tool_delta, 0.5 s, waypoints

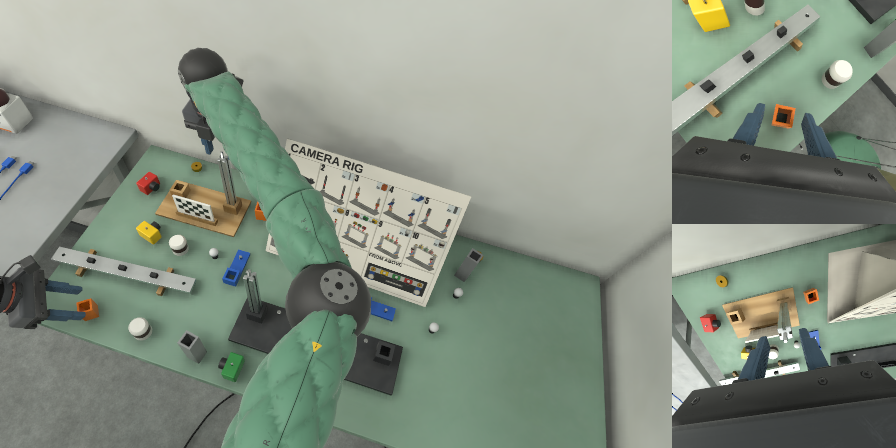R -205 745 677, 1 100 0, 96 -1 -27, 42. L -491 915 374, 57 78 24, 39 1 -92, 52. Base. Camera 978, 6 83 55, 100 -8 0

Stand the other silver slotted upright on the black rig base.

R501503552501500502500 L503502502 B500500500
